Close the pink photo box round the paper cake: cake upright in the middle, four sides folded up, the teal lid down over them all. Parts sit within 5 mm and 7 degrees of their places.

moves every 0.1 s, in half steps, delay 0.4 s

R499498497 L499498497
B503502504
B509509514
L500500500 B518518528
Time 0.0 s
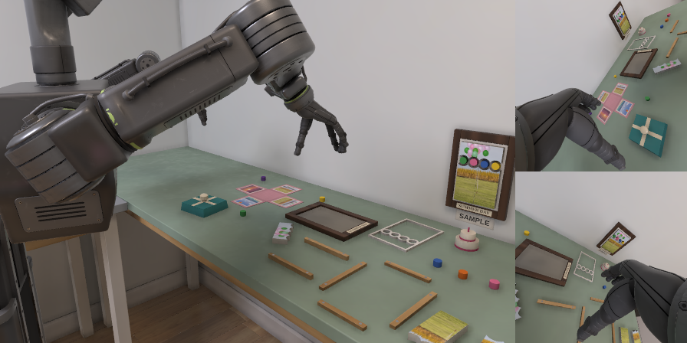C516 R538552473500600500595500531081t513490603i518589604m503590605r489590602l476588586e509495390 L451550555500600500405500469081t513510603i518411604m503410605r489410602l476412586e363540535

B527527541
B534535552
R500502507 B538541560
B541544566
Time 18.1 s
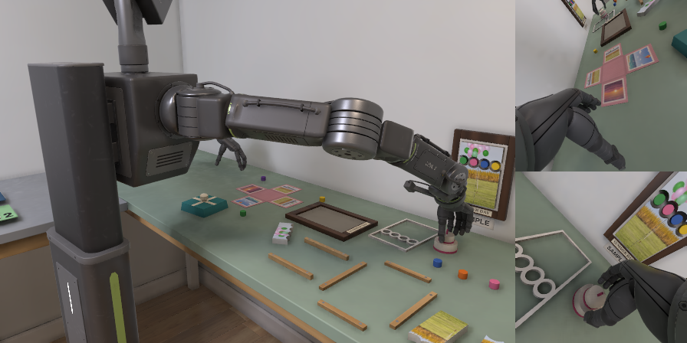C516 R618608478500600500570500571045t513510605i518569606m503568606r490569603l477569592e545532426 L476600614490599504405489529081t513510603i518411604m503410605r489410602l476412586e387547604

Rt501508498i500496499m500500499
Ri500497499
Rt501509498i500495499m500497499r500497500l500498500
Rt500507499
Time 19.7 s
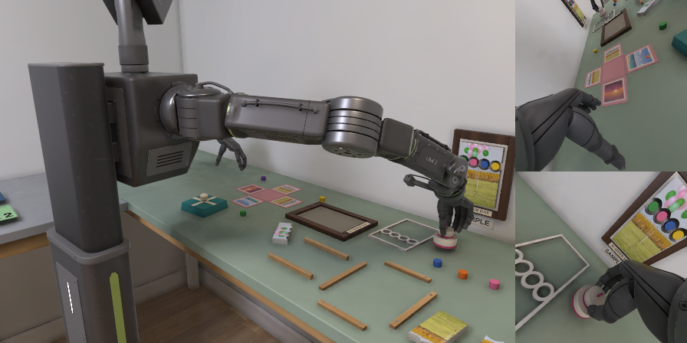C516 R617603479500600500570500572028t512518604i518559606m503558606r490552603l477554592e544531424 L476600614490599504405489529081t513510603i518411604m503410605r489410602l476412586e387547604

R394496598e508492520
R394496598502492501500e513488530
R393498599502492501500t502508499i499495499
R393498599502492501500
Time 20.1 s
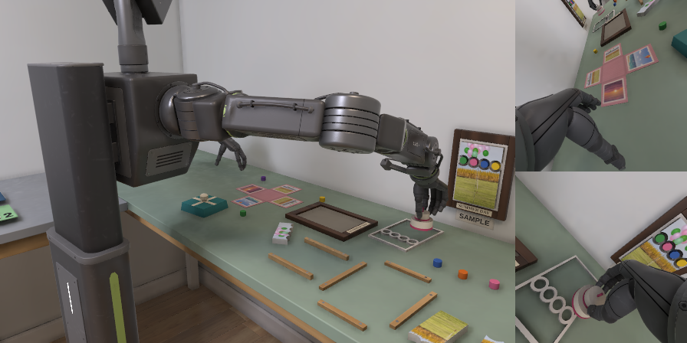C516 R604597491500600500568500574028t512518604i518559606m503558606r490552603l477554592e543529421 L476600614490599504405489529081t513510603i518411604m503410605r489410602l476412586e387547604

R391498598500492500500
R393498597500492500500
R394498598502492501500e525492574
R393498597502492501500e525492586
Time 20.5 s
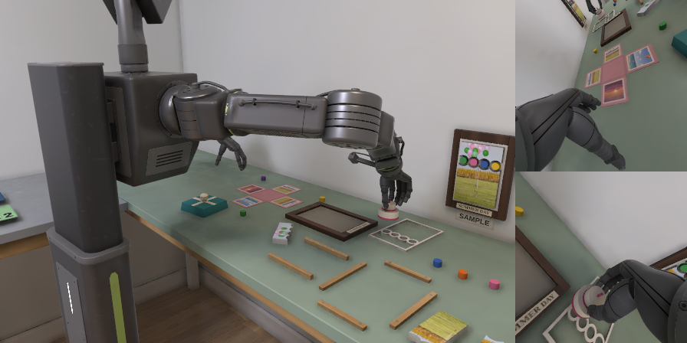C516 R588597507500600500565500576028t513518604i518559606m503558606r490552603l477554592e544528425 L476600614490599504405489529081t513510603i518411604m503410605r489410602l476412586e387547604

R393498599t500508498e523492595
R394498598500494500500e520496604
R394498598500492500500e515500608
R394498598503492499500e508502614
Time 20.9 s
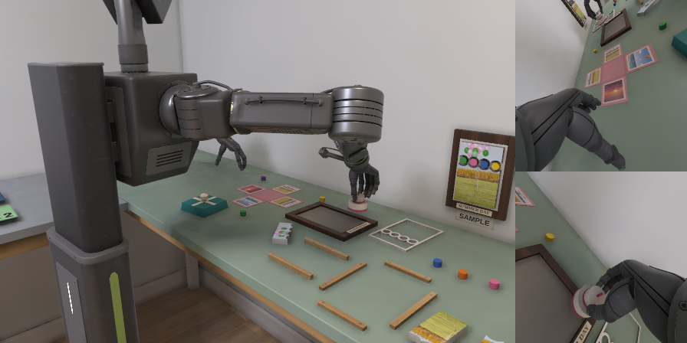C516 R571597523500600499561500579028t514518605i518560606m503558605r490552603l477554592e548527434 L476600614490599504405489529081t513510603i518411604m503410605r489410602l476412586e387547604

R393498597502492501500e502506616
R393498597502492501500e495506619
R393498597502492501500e486504625
R394498598500492500500t499508499
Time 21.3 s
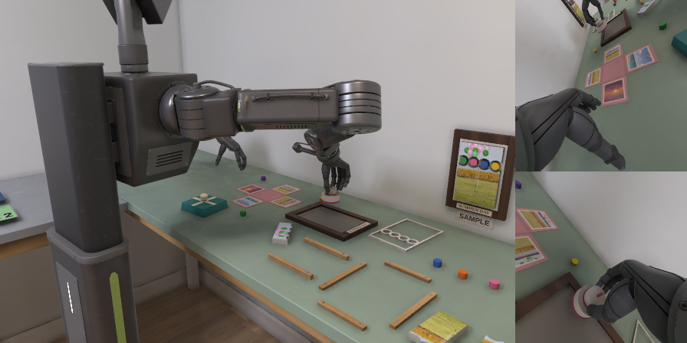C516 R555597539500600499558500581028t513518604i518560606m503558605r490552603l477554592e551526450 L476600614490599504405489529081t513510603i518411604m503410605r489410602l476412586e387547604

R394498598500492500500
R395502596501492498500
R398514593503492499500e454518620
R401528588502492501500
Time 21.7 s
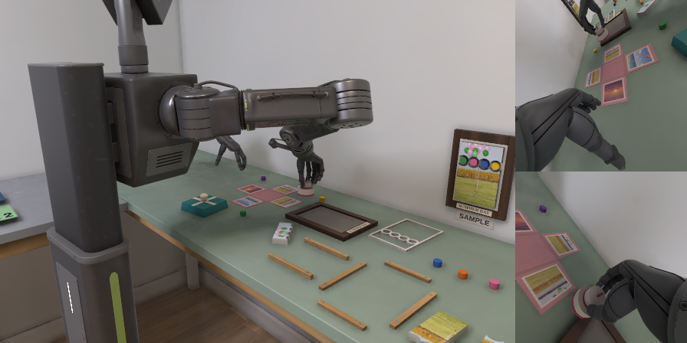C516 R538597555500600500555500584028t513518604i518560606m503558606r490552603l477554592e551527468 L476600614490599504405489529081t513510603i518411604m503410605r489410602l476412586e387547604

R419538571502494501500
R440538551502496501500
R467528528
hold
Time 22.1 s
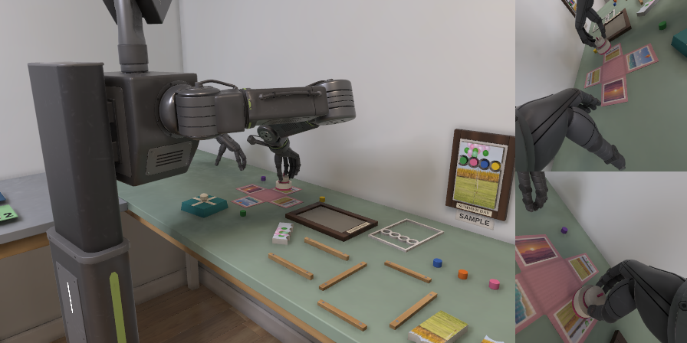C516 R522598571500600499551500586028t512518604i518560606m503558606r490552603l477554592e546529488 L476600614490599504405489529081t513510603i518411604m503410605r489410602l476412586e387547604

hold
hold
R498500499
hold
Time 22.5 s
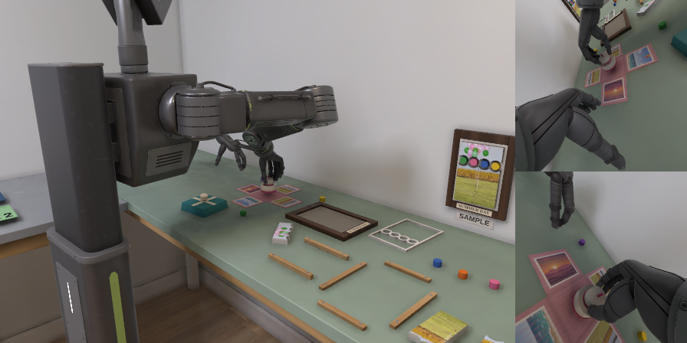C516 R511603581500600499549501587028t512518604i518560606m503558606r490552603l477554592e539533500 L476600614490599504405490529081t513510603i518411604m503410605r489410602l476412586e387547604

R499500497
R501510496
R503520495
R503520495t502508499
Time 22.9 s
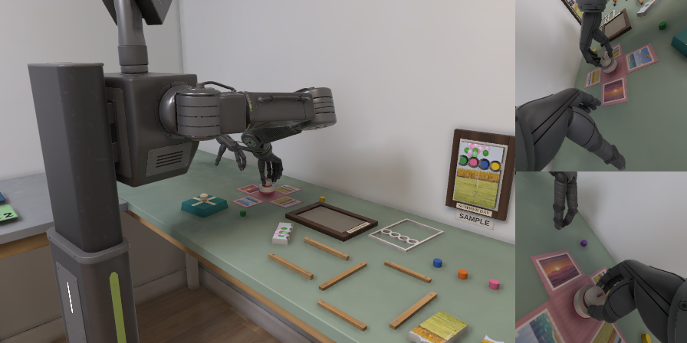C516 R510604581500600500549500587028t512518604i518560606m503558606r490552603l477554592e539534501 L476600614490599504405490529081t513510603i518411604m503410605r489410602l476412586e387547604

hold
hold
hold
R501500496
